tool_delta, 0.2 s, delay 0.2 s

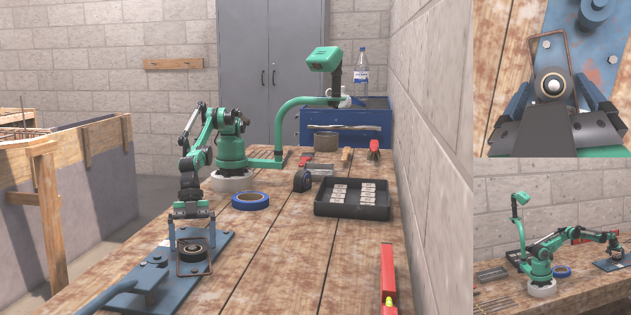R -105 405 900, 6 87 -49, -99 0 -12, 76. Camera 446, -1 23 97, 100 2 0

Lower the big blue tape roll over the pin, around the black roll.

R478470447493497513464
